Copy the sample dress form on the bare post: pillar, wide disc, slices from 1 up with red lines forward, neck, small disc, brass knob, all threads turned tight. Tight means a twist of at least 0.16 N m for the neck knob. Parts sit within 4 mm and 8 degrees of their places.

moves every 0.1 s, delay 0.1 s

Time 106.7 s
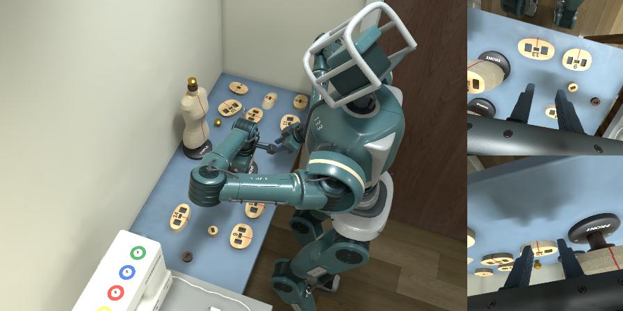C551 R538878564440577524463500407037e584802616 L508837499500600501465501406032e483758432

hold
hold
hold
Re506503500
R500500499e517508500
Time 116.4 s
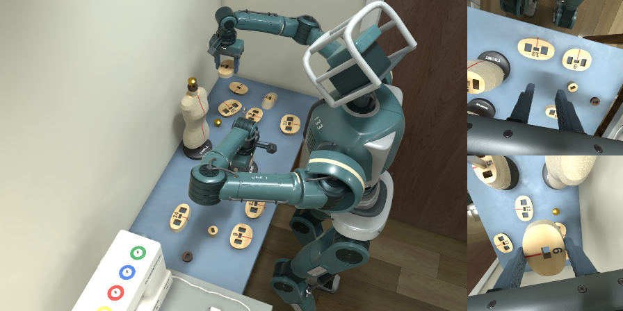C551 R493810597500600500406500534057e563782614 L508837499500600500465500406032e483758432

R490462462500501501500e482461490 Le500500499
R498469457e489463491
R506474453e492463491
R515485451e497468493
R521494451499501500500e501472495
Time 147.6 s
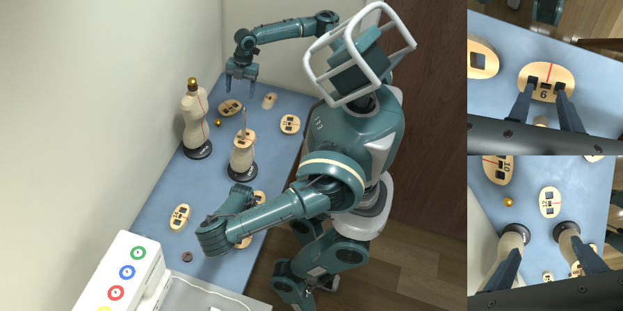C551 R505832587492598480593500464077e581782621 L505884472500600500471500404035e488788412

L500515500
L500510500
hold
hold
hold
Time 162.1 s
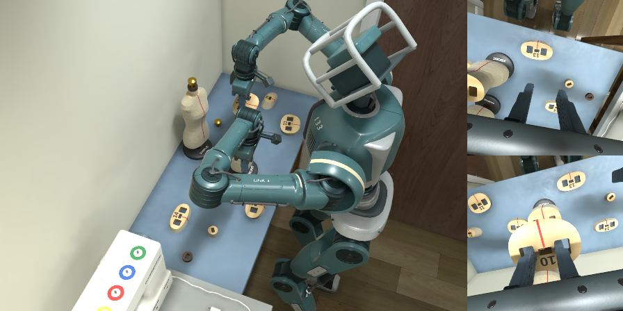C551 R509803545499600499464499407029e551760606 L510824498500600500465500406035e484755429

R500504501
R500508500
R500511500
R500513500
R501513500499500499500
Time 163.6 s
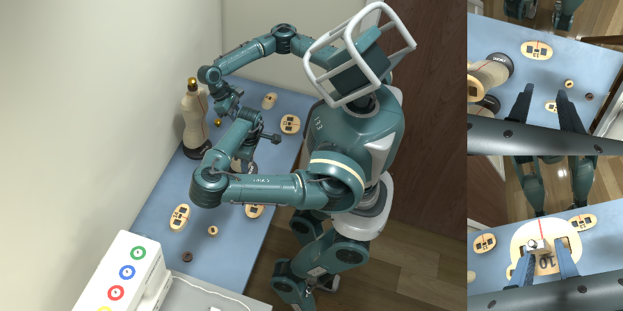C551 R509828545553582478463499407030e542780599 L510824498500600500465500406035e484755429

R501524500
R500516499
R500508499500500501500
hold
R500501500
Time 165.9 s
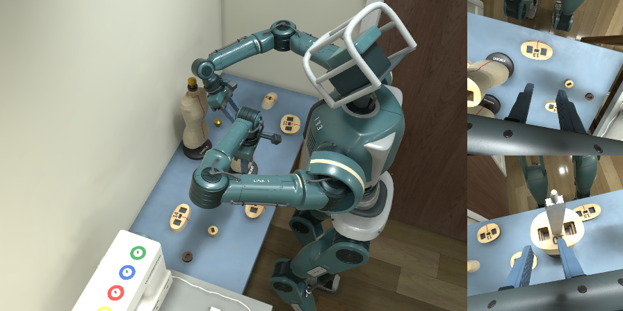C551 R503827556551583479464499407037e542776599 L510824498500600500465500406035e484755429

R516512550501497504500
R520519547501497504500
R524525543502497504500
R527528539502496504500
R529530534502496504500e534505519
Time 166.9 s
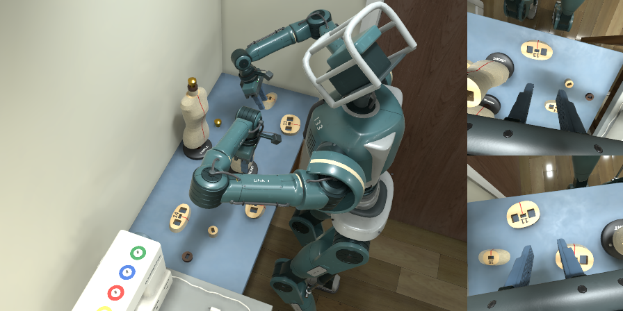C551 R530853595539592489475499403037e576780620 L510824498500600500465500406035e484755429

R538536513501497504500
R539536511501497504500
R539532508501497504500
R537526507501498503500
R529518506501499502500
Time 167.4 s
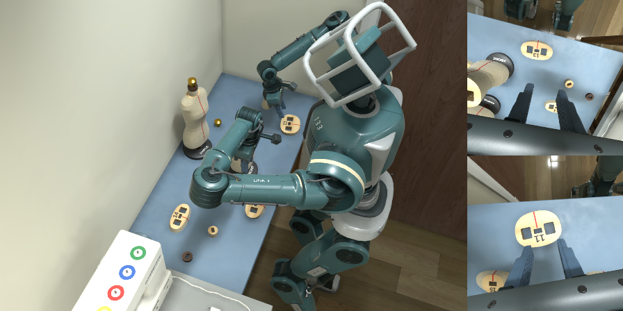C551 R550871601532594493480500402037e594784623 L510824498500600500465500406035e484755429

R519510505500499502500
R510504503
R504501501500500500500
hold
hold
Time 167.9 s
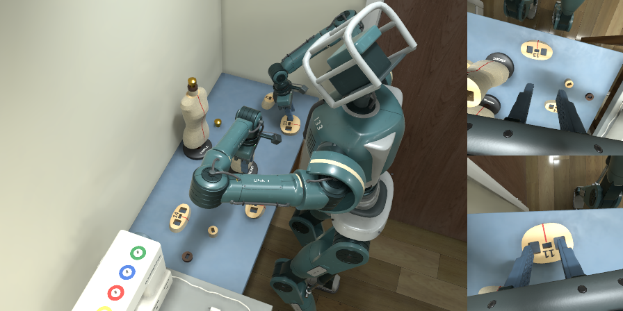C551 R558875602530595494481500402037e602783623 L510824498500600500465500406035e484755429

R498508500
R498516501500501501500
R498522501 L500500500
R499524501
R499523500
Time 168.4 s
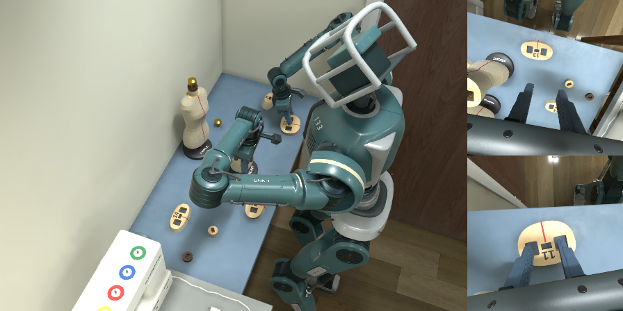C551 R557882603530595494480500402037e599785623 L510824498500600500465500406035e484755429

R500519500
R500514500
R500509500
R500504500
R500501500
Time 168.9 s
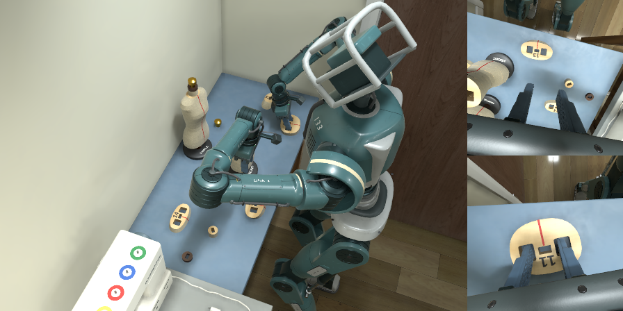C551 R557890603530595494480500402037e596790622 L510824498500600500465500406035e484755429

hold
R500500500500500500462
hold
hold
hold
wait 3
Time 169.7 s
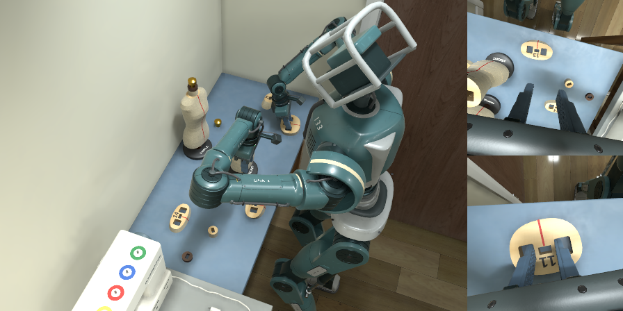C551 R557890603530595494480500402029e596790622 L510824498500600500465500406035e484755429

hold
R500499500
R500494500
R499488500
R493482498
R486477495
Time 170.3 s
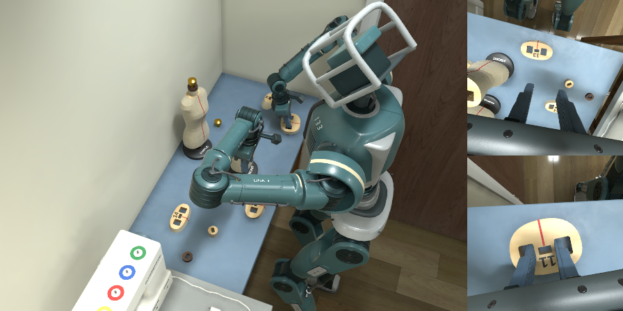C551 R556887603530595494480500402029e597789622 L510824498500600500465500406035e484755429

R475473489500501500500
R466471484e477495499
R464468481500501500500
R468463480500502500500
R474459480500503500500
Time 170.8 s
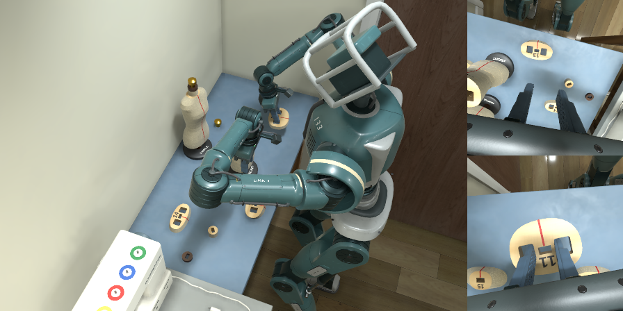C551 R542872596529595493479500402029e590786622 L510824498500600500465500406035e484755429

R477457480500503500500
R480455480500502499500
R482453481500502499500e485484499
R485452482500503500500
R486452482500503500500
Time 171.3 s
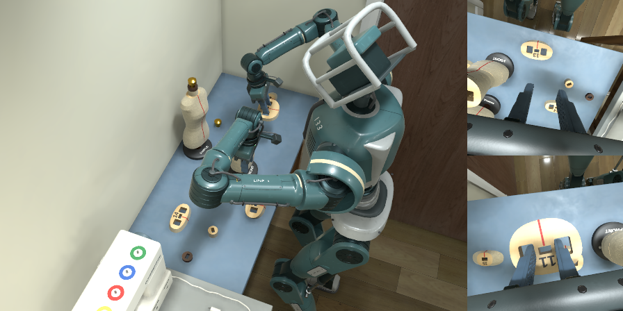C551 R531848585529595492474500403029e581780622 L510824498500600500465500406035e484755429

R487452482499503499500
R487452483499503499500
R488452483500503500500
R488452482500503500500
R487452481e481478492
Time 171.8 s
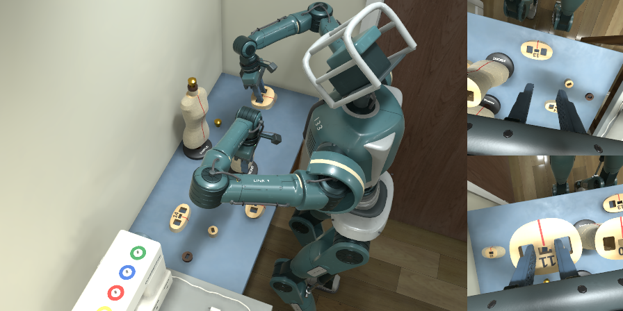C551 R524823576529595490469499405029e574773620 L510824498500600500465500406035e484755429

R485453480500502500500
R483456476500503500500e476473486
R482460472e475472483
R481469467500502500500e471477479
R481480462500502500500e470484477
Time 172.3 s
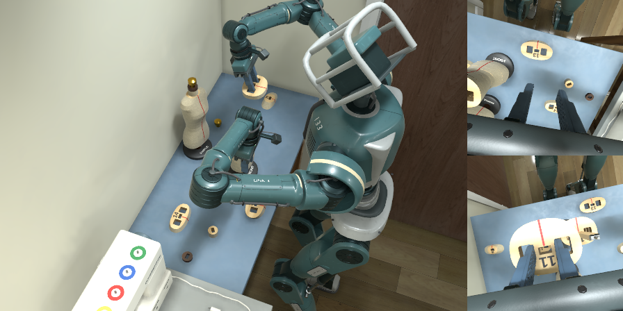C551 R516800564528595489465499406029e562760614 L510824498500600500465500406035e484755429

R483493463
R488502467
R493508474
R495510481
R497512490
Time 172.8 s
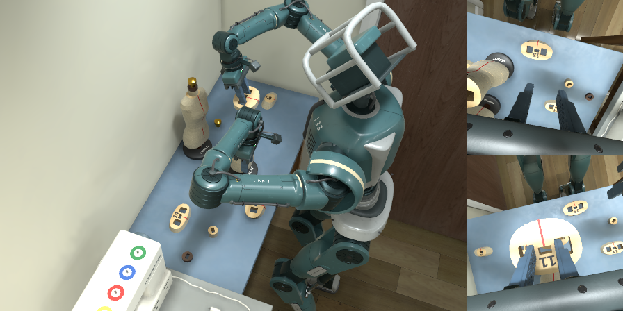C551 R509798547529595488464499407029e549756604 L510824498500600500465500406035e484755429

R499512496
R501508499
hold
hold
hold
R499501501500500500508
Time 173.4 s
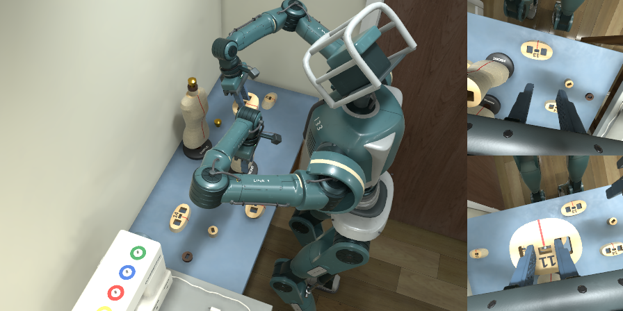C551 R509802545528595488464499407029e548758603 L510824498500600500465500406035e484755429

R499503501
R500508501
R500512500
R500513500
R500514500
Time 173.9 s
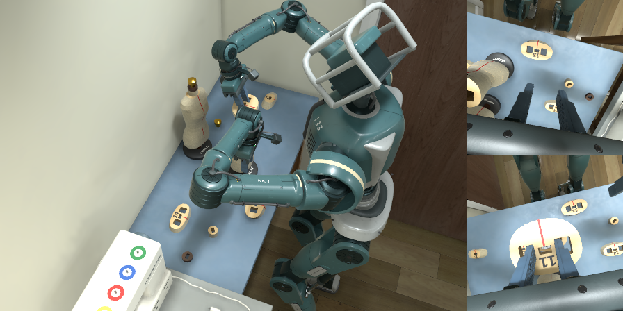C551 R509805545528595488464499407029e548760603 L510824498500600500465500406035e484755429

R500520500499500498500
R500529500498500497500
R500539500498500494500e495519498
R500544500498500493500e495521497
R500541500498500495500e494520496
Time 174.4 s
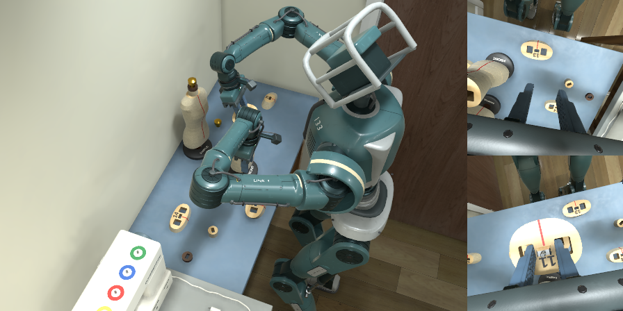C551 R509818545533593486464499407029e546766603 L510824498500600500465500406035e484755429

R500534500499500498508
R500524500
R500517500
R500508500
hold
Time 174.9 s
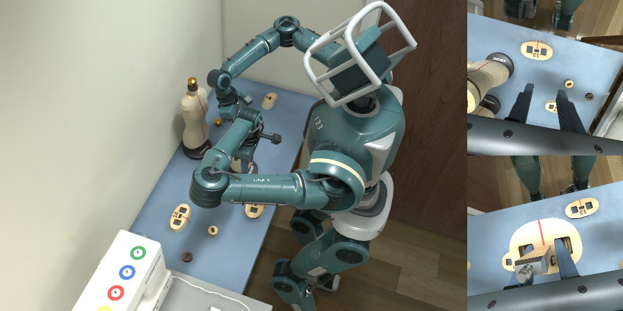C551 R509834545537592485463499407029e545774602 L510824498500600500465500406035e484755429

hold
hold
hold
hold
R500501500500500500510
R500501500500500500509
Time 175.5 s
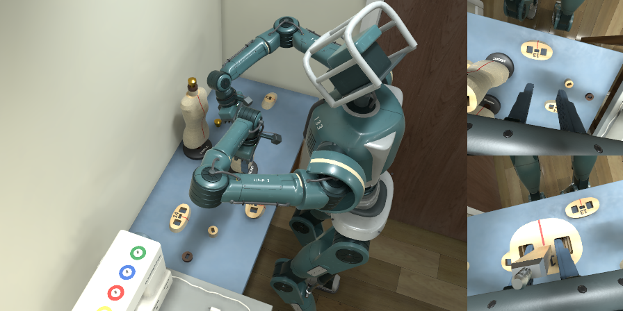C551 R509834545537592485463499407029e545774602 L510824498500600500465500406035e484755429

R500500500
hold
R499497500
R497492501
R492485503
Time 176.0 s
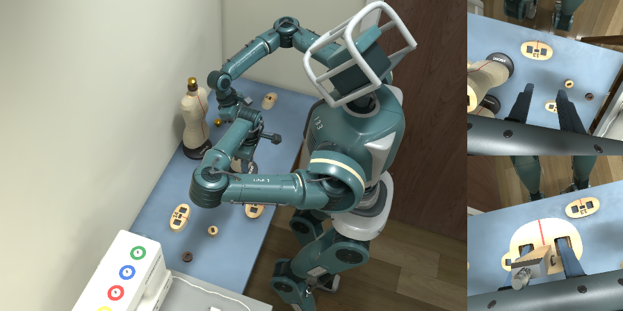C551 R509834545537592485463499407038e545774602 L510824498500600500465500406035e484755429

R487479507
R485479515500501500500
R486486528
R491496539500503500500
R500506546500503500500
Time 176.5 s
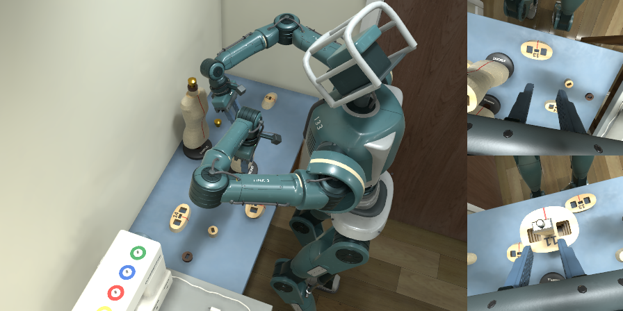C551 R503826552537591484463499407038e545771602 L510824498500600500465500406035e484755429

R510515547500504499500e523504521
R516523543501504499500e525504520
R519530537501504500500
R520536532500503500500
R518541525500503500500
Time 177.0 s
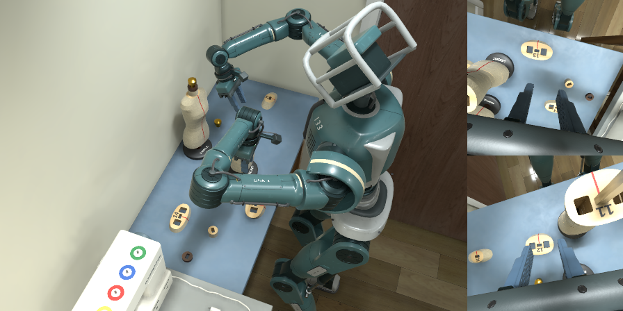C551 R508834574536591482456500410038e556773611 L510824498500600500465500406035e484755429

R514546518500503500500
R509550510501503500500
R504552505501503500500
R499550501e493520492
R496544500e490518490
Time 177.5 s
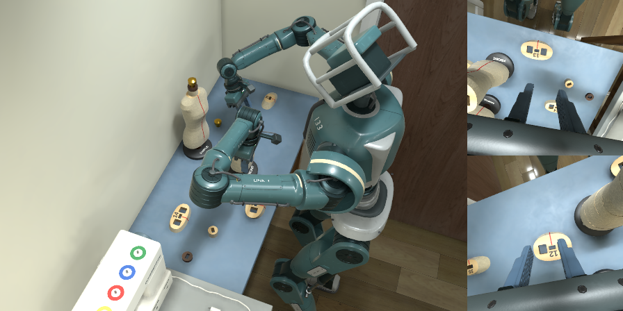C551 R514859583536591480451500413038e562784614 L510824498500600500465500406035e484755429

R494535499e489516489
R495524500
R497512500
R499505500
hold
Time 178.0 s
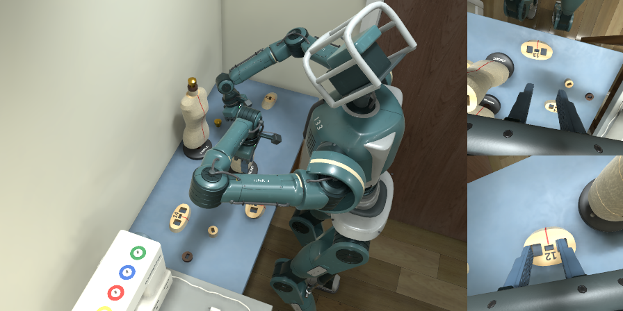C551 R512875583536591480451500413038e558791609 L510824498500600500465500406035e484755429

hold
hold
R499507500
R498515500499501501500
R499522500
R499524500
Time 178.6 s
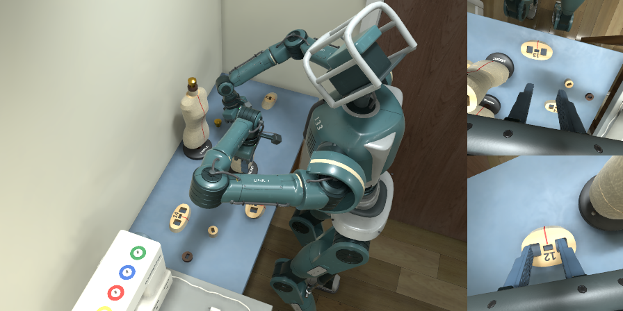C551 R511878583535591480450500413038e557793608 L510824498500600500465500406035e484755429

R500523500
R500519500
R500514500
R499509500
R500504500
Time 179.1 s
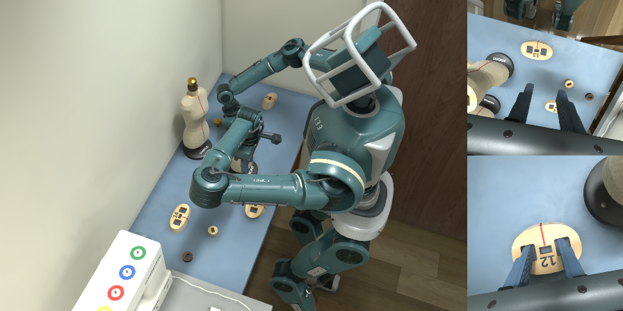C551 R511888583535591479450499413038e555799604 L510824498500600500465500406035e484755429

hold
hold
R500500500
R500500500500500500462
hold
hold
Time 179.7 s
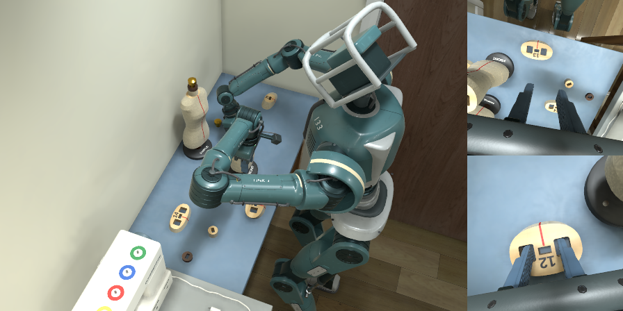C551 R511889583535592479450499413038e555800604 L510824498500600500465500406035e484755429

hold
hold
hold
R500497500
R500491500
R500480500e502486508
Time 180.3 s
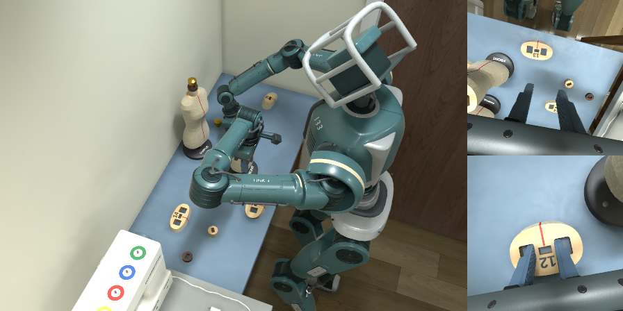C551 R511889583535591479450499413029e555800604 L510824498500600500465500406035e484755429

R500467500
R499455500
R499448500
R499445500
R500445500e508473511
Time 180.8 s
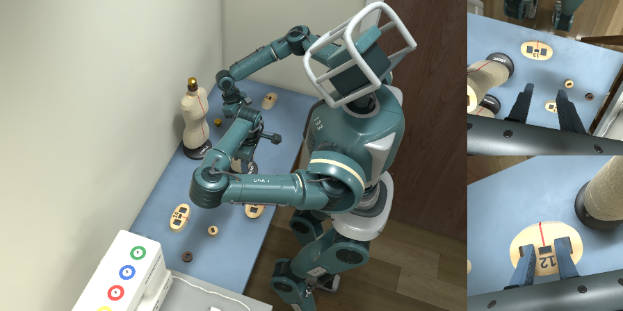C551 R511868583534592479450499413029e559790610 L510824498500600500465500406035e484755429

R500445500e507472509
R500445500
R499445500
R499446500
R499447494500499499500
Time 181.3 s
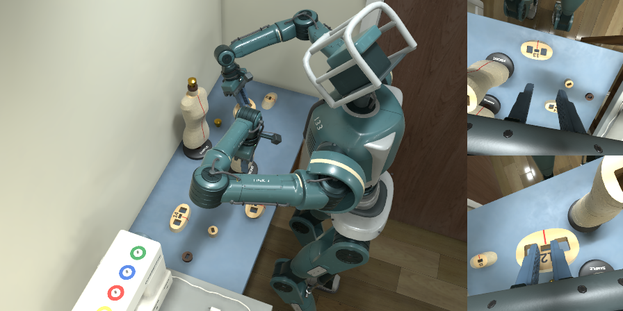C551 R511839583534592479450499413013e563777615 L510824498500600500465500406035e484755429

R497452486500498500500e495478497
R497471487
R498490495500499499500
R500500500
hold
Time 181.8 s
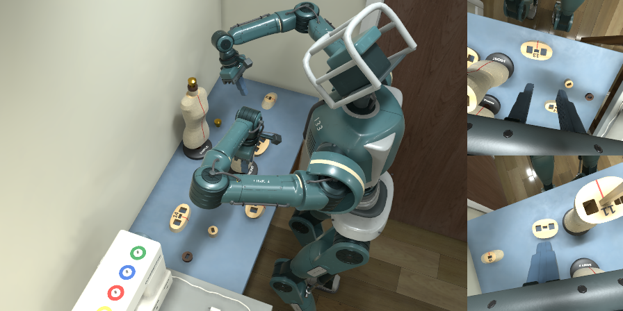C551 R510823579535592480452499412000e561769614 L510824498500600500465500406035e484755429

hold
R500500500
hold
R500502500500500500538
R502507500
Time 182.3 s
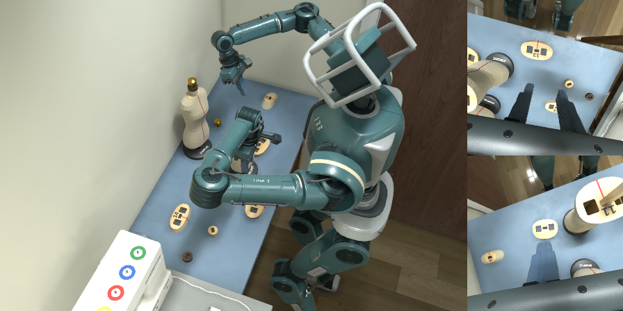C551 R510823579535591480452499412000e561769614 L510824498500600500465500406035e484755429

R504515500
R507526500500501500500
R510536499500502500500
R513545499500502500500
R515548500501502500500
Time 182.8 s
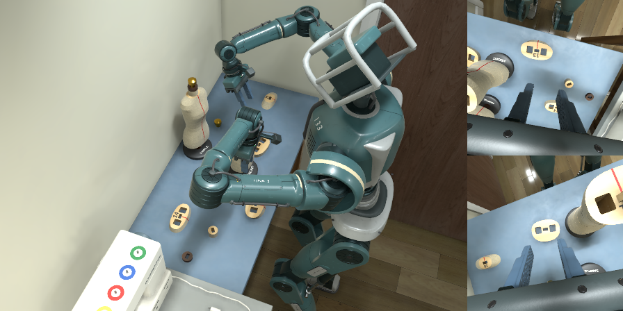C551 R513836578535591479451499413038e563773615 L510824498500600500465500406035e484755429

R517549500501503500500e508516503
R517549499500503500500
R517549498500502500500
R516547496500502500500
R514542494
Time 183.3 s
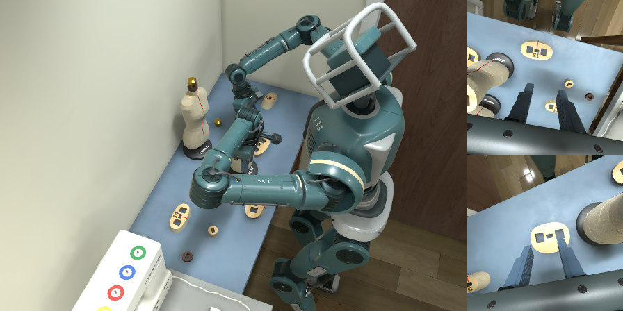C551 R522862578535591479447500415038e567783616 L510824498500600500465500406035e484755429

R511534492
R507523492
R504512493
R501505496
hold
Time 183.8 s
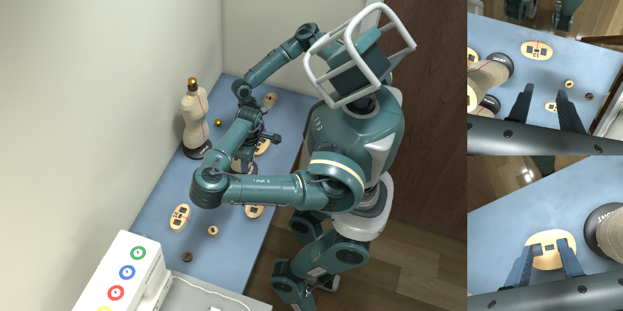C551 R526875574534591478446500416038e567790615 L510824498500600500465500406035e484755429

hold
R499507500
R498515500499501501500e496503497
R498522500e495508495
R498524501e495511494
